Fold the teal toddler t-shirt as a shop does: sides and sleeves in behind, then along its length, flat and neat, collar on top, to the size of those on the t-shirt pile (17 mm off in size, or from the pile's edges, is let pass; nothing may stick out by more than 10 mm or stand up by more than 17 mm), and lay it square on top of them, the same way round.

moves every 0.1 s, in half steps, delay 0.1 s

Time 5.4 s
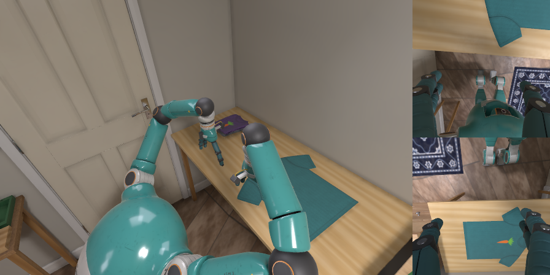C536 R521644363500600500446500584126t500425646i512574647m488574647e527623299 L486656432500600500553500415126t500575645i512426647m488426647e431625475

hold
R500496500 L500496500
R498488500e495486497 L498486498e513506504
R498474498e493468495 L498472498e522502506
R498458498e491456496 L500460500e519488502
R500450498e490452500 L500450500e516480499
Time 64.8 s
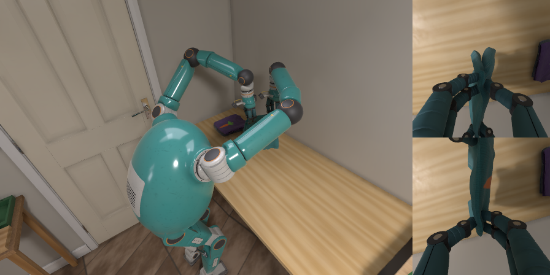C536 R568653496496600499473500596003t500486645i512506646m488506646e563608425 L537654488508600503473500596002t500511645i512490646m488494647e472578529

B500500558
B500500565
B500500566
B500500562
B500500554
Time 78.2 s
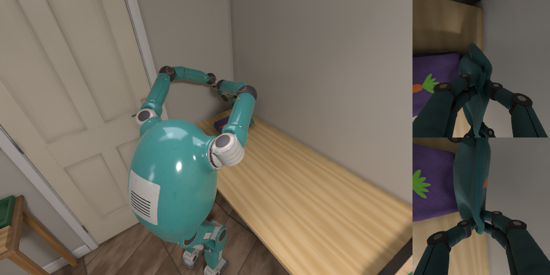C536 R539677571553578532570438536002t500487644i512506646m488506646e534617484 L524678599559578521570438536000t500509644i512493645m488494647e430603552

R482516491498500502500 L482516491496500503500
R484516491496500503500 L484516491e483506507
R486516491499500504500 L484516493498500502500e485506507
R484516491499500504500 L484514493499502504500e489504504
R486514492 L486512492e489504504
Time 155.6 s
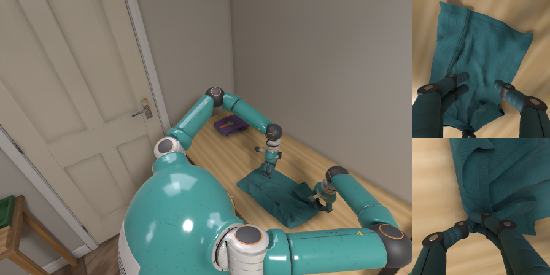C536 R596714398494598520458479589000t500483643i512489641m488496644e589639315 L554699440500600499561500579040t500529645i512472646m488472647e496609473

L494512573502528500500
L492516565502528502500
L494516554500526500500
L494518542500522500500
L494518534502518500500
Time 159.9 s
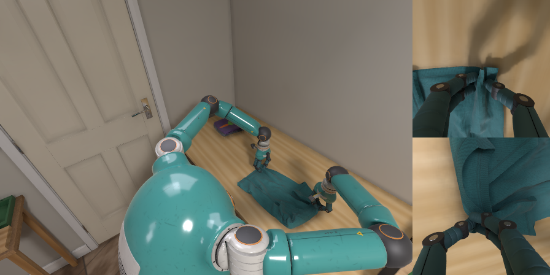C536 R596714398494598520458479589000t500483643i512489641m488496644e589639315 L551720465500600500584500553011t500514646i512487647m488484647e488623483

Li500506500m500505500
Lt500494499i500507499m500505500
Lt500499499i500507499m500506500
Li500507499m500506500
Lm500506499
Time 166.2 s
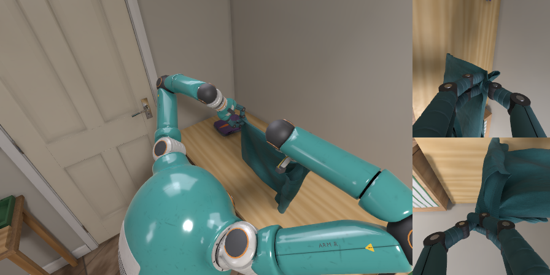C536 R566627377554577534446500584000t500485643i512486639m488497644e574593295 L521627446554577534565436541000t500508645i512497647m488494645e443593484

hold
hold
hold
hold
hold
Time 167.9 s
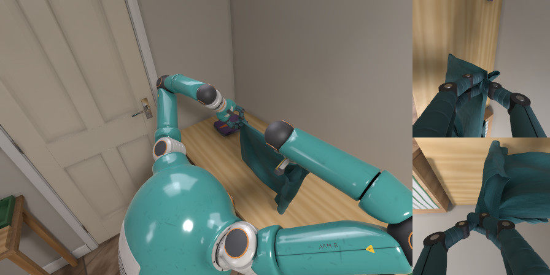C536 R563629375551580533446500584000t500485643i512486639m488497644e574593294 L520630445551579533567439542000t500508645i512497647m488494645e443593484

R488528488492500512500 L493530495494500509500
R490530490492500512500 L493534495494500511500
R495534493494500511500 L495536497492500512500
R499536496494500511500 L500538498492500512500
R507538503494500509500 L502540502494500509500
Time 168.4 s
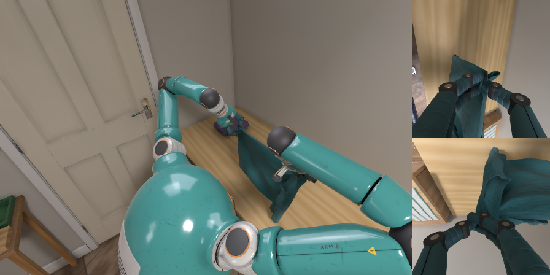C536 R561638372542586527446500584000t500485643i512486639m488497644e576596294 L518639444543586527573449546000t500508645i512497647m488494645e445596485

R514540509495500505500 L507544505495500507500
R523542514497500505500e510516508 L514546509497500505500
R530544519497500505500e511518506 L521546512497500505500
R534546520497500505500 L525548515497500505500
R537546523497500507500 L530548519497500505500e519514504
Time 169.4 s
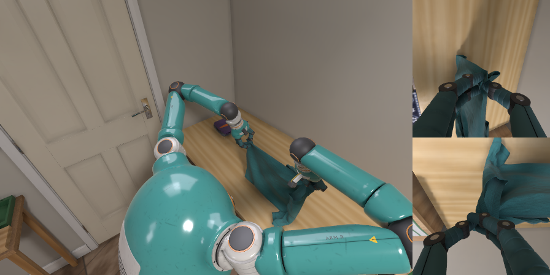C536 R577662382534592521446500584000t500485643i512486639m488497644e582607300 L530664452534592522577460549000t500508645i512497647m488494645e454604489

R539546525 L537544523497500505500
R541544525498500502500 L539544525496500503500
R541544525499500504500e508520519 L539544525498500502500e527514501
R541544525499500504500 L542542527499500504500
R541544525496500503500 L542542527497500505500
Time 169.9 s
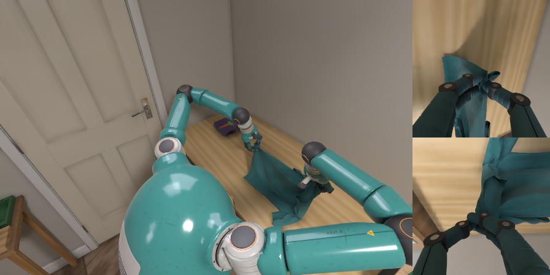C536 R588674389530594519446500584000t500485643i512486639m488497645e586614305 L541676459530593520579464550000t500508645i512497647m488494645e462609490

R542546527496500503500 L542544527
R540544527499500504500 L542540527498500502500
R541540525499500504500 L540540527497500505500
R541540525498500502500 L539540525
R539540525 L539540525498500502500
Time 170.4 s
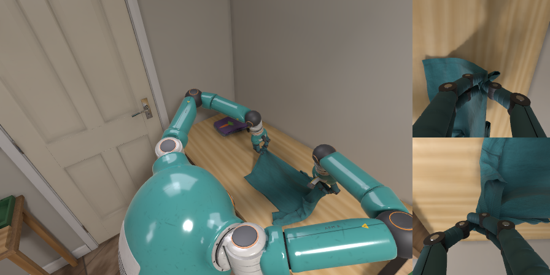C536 R599686396526595516446500584000t500485643i512486639m488497645e588622312 L552688466526595517580469551000t500508645i512497647m488494646e471615489

R539542523498500500500 L539538525
R539540523498500502500e502518530 L537538523498500502500e531516492
R537538523 L537536521
R535534524500500500500 L535534522
R535534522 L535532522500500500500
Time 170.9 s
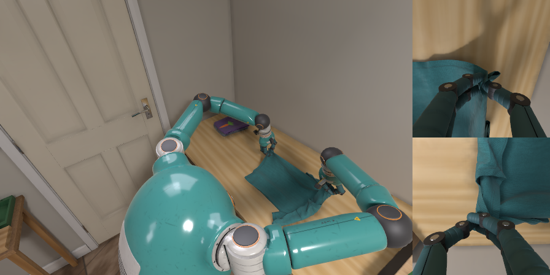C536 R611698404524596515446500584000t500485643i512486639m488497645e589629322 L564700473524596515581471551000t500508645i512497647m488494646e481623487

R535532522500500502500 L533532522498500502500
R532530520 L532530520
R530528519498500500500 L530528519
R530528519 L528526517500500500500
R528524517500500500500 L526524517
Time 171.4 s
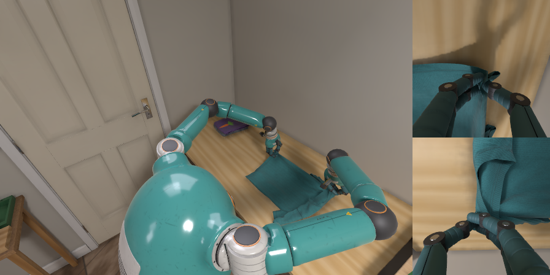C536 R619707409523596514446500584000t500485643i512486639m488497645e588636331 L572708479523596514581473552000t500508645i512497647m488494646e488629484

R525522515 L525522515500500500500
R523520514500500500500 L523520514
R521520512 L521518512500500502500
R516516511500500500500 L516514511
R514514509 L514512509500500500500
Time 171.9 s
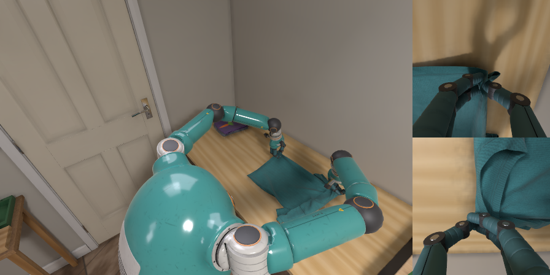C536 R625712413522597514446500584000t500485643i512486639m488497645e586640336 L578713482522597514582474551000t500508645i512497647m488494646e493634481

L507508507
R502502502
hold
hold
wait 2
R500504498497500505500i500494496m500482489
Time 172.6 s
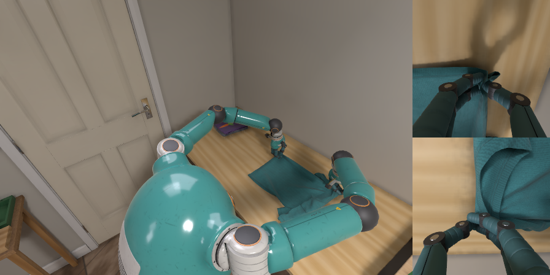C536 R626713414522597514446500584000t500485643i512486639m488497645e586642338 L579714483522596514582474552000t500508645i512497647m488494646e495635480

R498506498495500507500t500514493i500504500m500492494
R498508500495500507500t500500499i500520505m500513501
R498508500495500507500t500489503i500533507m500521502
R500508500495500507500t500486504m500528503
R500508500495500507500t500486504i500526505m500524502
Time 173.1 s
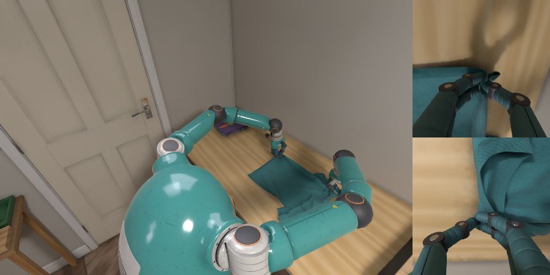C536 R626715414515598510446500584017t500478645i512511645m488514646e584644343 L579714483522596514582474552000t500508645i512497647m488494646e495635480

R498508498495500507500t500494501i500515501m500513500
R498506498495500507500
R500506498497500505500
R502504498i500503500
R501504496t500501500m500499501
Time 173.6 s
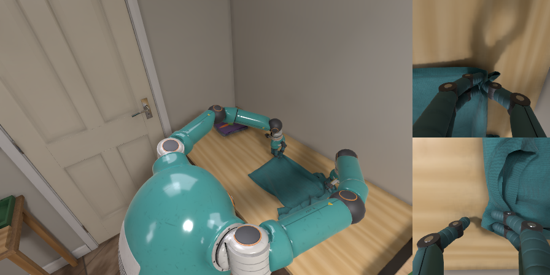C536 R626717413510599507446500584036t500472646i512525646m488527646e583645346 L579714483522596514582474552000t500508645i512497647m488494646e495635480

R503504495i500502501
R506502491i500502501
R509500484
R511502482
R511502482m500499499
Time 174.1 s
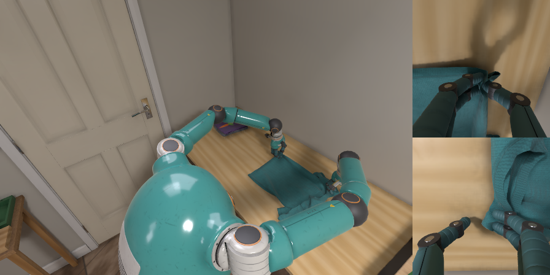C536 R627717410510599507446500584036t500473646i512527647m488526647e584645343 L579714483522596514582474552000t500508645i512497647m488494646e495635480

R511500482
R511500482m500499499e506492489
R509502482i500499500
R509500482
R511500482m500499500
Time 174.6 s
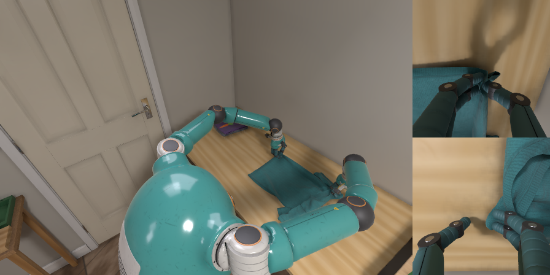C536 R630717405510599507446500584036t500473646i512527647m488526646e585644340 L579714483522596514582474552000t500508645i512497647m488494646e495635480

R511500482
R509502482
R509502482
R509500482
R511500482
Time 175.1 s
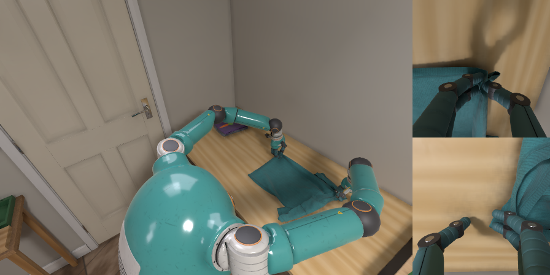C536 R633718400510599507446500584035t500473646i512526647m488525646e586644336 L579714483522596514582474552000t500508645i512497647m488494646e495635480

R511500482m500501500
R511500482
R509500484
R509498482
R507492484
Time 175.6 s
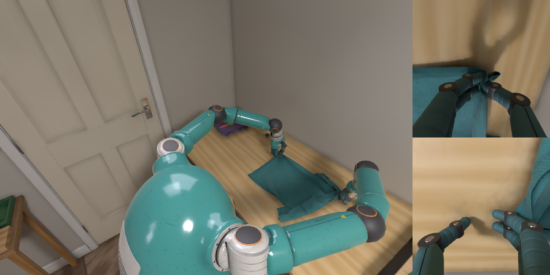C536 R635717396511599507446500584036t500473646i512526647m488526646e587644332 L579714483522596514582474552000t500508645i512497647m488494646e495635480

R506484487
R506480489
R506480487
R503488493
hold
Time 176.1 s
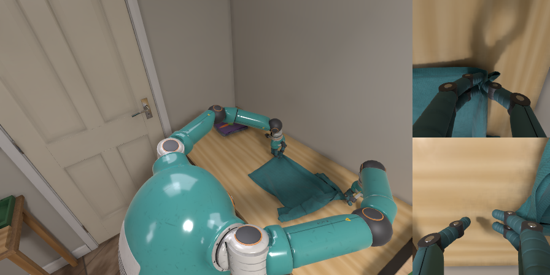C536 R637713392511599507446500584036t500473646i512526647m488526646e588642329 L579714483522596514582474552000t500508645i512497647m488494646e495635480

hold
R500500500
R498498500 Lt500473483i500522487m500520489
R494494501498496502500 Lt500482489i500513492m500511494
R490488502498490502500 Lt500502497i500494498m500494499
R484482503496488503500 Lt500516501i500480500m500482501
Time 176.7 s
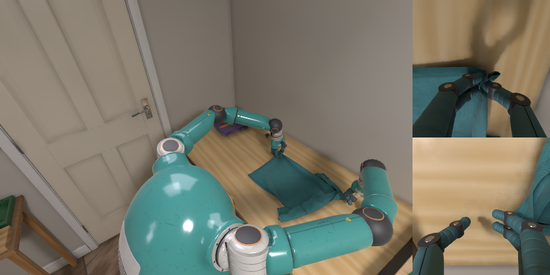C536 R636712392510599506444500583036t500473646i512526647m488526646e588642329 L579714483522596514582474552000t500508645i512496646m488494645e495635480

R480478504496486503500 Lt500519501i500478500m500480501
R476476505497482505500 Lt500518502i500479501m500482501
R474476505495480505500e500480502 L500498500t500508501i500491501m500492501
R473476507495478505500 L500488498t500502500m500498500
R471476508495476505500 L500478498t500499500i500501500
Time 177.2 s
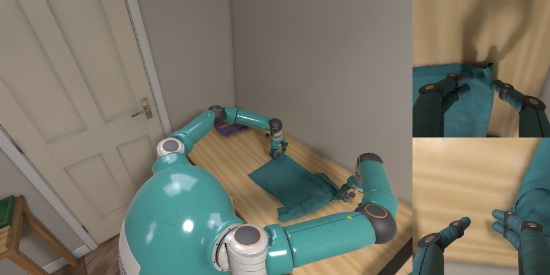C536 R629705393505600504430501571036t500473646i512526647m488526646e588637328 L579713483522596514582474552036t500527645i512474647m488474647e495635480

R469478508495474505500 L498470498
R465482509495474505500 L493466497m500501500
R461488510497472505500 L491468496498500502500
R461494510497472505500 L488476492
R460500512498470502500 L481482487497500505500
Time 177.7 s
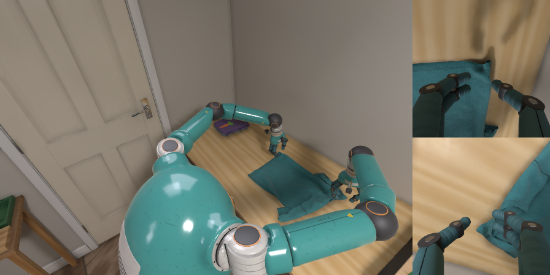C536 R620701395501600501415500553036t500473646i512526647m488526646e588635328 L578706482521597514582475552034t500526645i512475646m488475646e493631481

R456502513500470500500 L472486483495500507500
R454502513500468500500 L465486478495500507500e483476507
R452502513498468500500 L456488472495500507500e480474510
R450504516500468500500 L449490469496500509500e472480514
R450508516500468502500 L443496466494500509500
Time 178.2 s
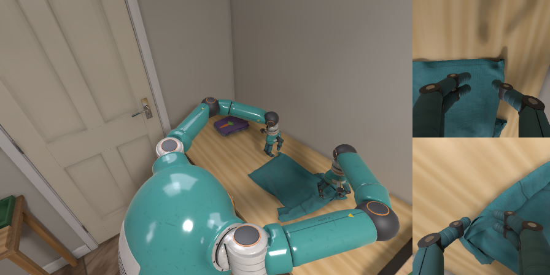C536 R608702399501600500403501525036t500473646i512526647m488526646e588634328 L568702476516598510583481552034t500526645i512475646m488475646e488626483

R452504515500468502500 L446492466494500509500
R452508515500468500500e498496511 L447498468494500509500
R454508515500470500500 L449502467496500509500
R454506515500470500500 L449506469496500509500
R458510514500470500500 L451512469495500507500
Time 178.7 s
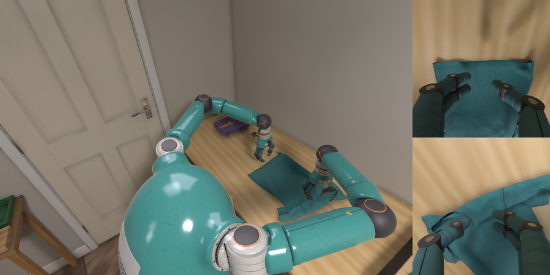C536 R593704403500600500400500493036t500473646i512526647m488526646e588634330 L552702466507600505584492553034t500526645i512475646m488475646e480623487

R462508514500472500500 L453516468495500507500
R463508511500474502500 L458522472495500507500
R463510509500476502500 L463524477495500507500
R469516508500480500500 L472522481495500505500
R473520507500484500500 L479522486497500505500
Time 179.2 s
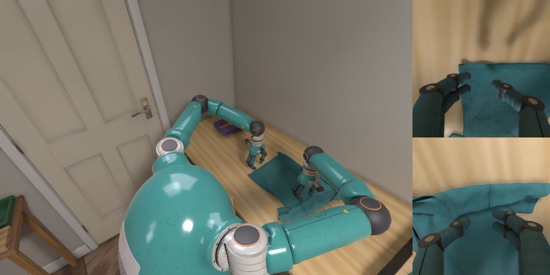C536 R584706406500600500404500471036t500473646i512526647m488526646e587636332 L541707459502600501585498553034t500526645i512475646m488475646e477624489

R477526507500486500500 L484526491
R479530506500488500500 L489528494
R483526505500490500500 L493528495
R487520505500492500500 L495524497
R490512502 L498514498
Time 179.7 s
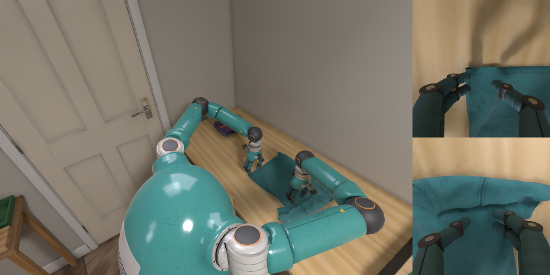C536 R578713408500600500409500459036t500473646i512526647m488526646e587640335 L538714457500600500585500553034t500526645i512475646m488475646e476627490

L500504500
hold
hold
R502506500 L502506502
R502510500 L503512504
R500512500 L503516504
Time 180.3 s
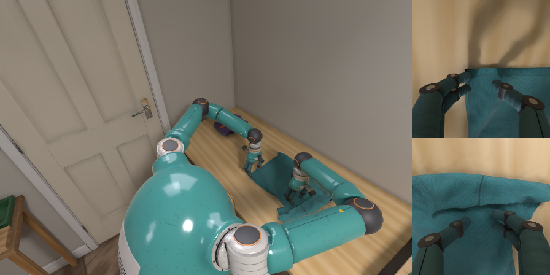C536 R578715408500600500409500459036t500473646i512526647m488526646e586641336 L538716457500600500585500553034t500526645i512475646m488475646e477628490

R500510502e499498506 L504514501
R500508502 L504512499e504500499
R500506500 L502510500e507496497
R500508498 L500508500e502500500
R500506500 L500508500
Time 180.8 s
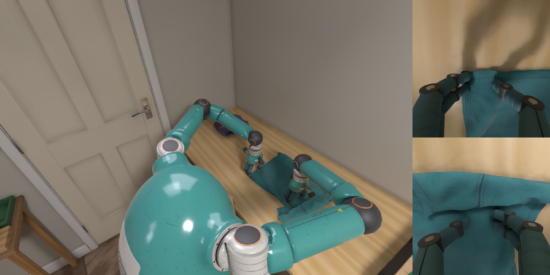C536 R578717408500600500409500459036t500473646i512526647m488526646e586642336 L539719457500600500585500553034t500526645i512475646m488475646e478630489

R500506500 L500510500
R500506500 L500508502
hold
Li500500501
Lm500500501
L500508500
Rt500499500 Lt500497501i500504501m500503501
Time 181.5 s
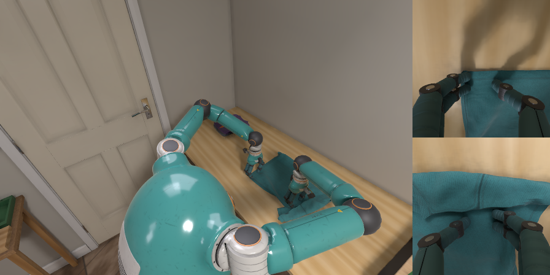C536 R578719408500600500409500459036t500473646i512526647m488526646e586642336 L539720457500600500585500553034t500526645i512475646m488475646e479630489

Lt500496500i500505500m500505500
Lt500495500
Lt500494500i500505500m500505500
Ri500501500 Li500505500m500505500
Lt500495500
Ri500501499 Lt500495500i500504500m500505500
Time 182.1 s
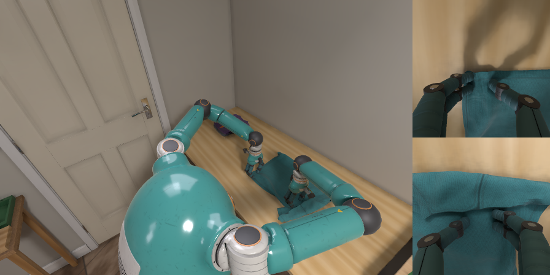C536 R578719408500600500409500459036t500473646i512526647m488526646e586642336 L539720457500600500585500553021t500520646i512481646m488481646e479630489

Lt500495500i500504500m500504500
Lt500495500i500504500m500504500
Rt500501500 Lt500495500i500504500m500504500
Ri500500501 Lt500495500i500504500m500504500
Lt500495500m500504501
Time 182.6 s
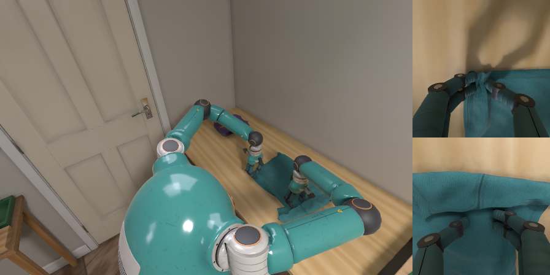C536 R578719408500600500409500459036t500473646i512526646m488526646e586642336 L539720457500600500585499553011t500514645i512486646m488486646e479630489

Lt500495500i500503501m500504501
Lt500495500i500503501m500504500
Lt500495500i500504500m500505500
Lt500495500i500505500m500506500
Lt500499500i500505500
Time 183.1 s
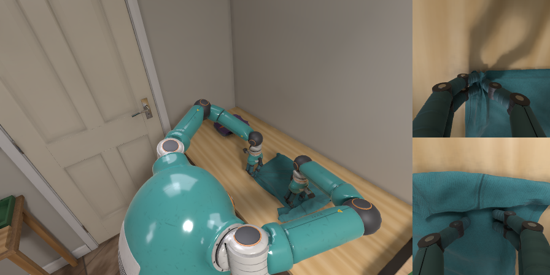C536 R578719408500600500409500459036t500473646i512526647m488526646e586642336 L539720457500600500585499553000t500508646i512490647m488491647e479630489

Li500505500m500506500
Lt500500499i500506499m500507499
Li500506499m500504499
Li500506499m500501499
Li500502499m500503499
Lt500487494i500509495m500511495
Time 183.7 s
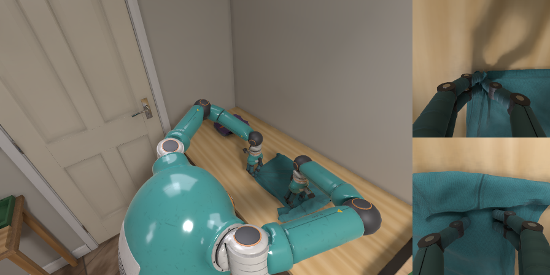C536 R578719408500600500409500459036t500473646i512526647m488526646e586642336 L539720457500600500585500553000t500510646i512494647m488494647e479630489

Lt500477487i500517490m500519490
Lt500470481i500523487m500525486
Rt500499500
hold
Lm500523487
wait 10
R503502495
R504502491
R506502487
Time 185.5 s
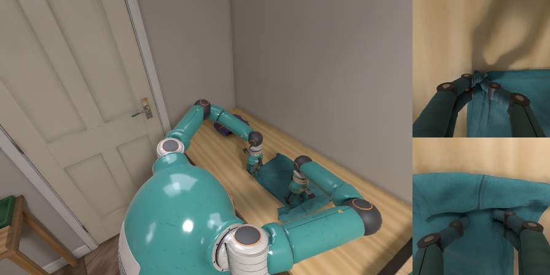C536 R578719407500600500409500459036t500473646i512526647m488526646e587642335 L539720457500600500585499553000t500508645i512496646m488496646e479630489

R508504486
R509504484
R510504478
R512504475t500501500
R513502475
